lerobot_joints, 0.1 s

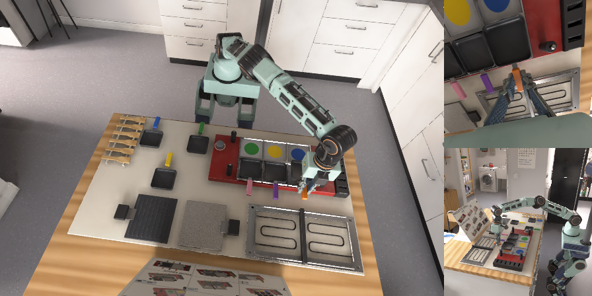R joints -16 61 42 44 -36 85 -136, 602 341 91, -1 -1 -100, 0 100 -1, 16. Torso joints 353. Base. Camera 1036 79 892, -57 -5 -82, -13 99 4
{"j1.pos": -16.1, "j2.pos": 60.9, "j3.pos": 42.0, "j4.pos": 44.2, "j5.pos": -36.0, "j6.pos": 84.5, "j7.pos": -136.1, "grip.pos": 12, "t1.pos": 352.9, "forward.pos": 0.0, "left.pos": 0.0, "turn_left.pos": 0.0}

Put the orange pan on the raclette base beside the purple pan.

{"j1.pos": -15.9, "j2.pos": 60.8, "j3.pos": 42.2, "j4.pos": 44.8, "j5.pos": -36.0, "j6.pos": 83.9, "j7.pos": -136.6, "grip.pos": 6, "t1.pos": 353.0, "forward.pos": 0.0, "left.pos": 0.1, "turn_left.pos": 0.0}
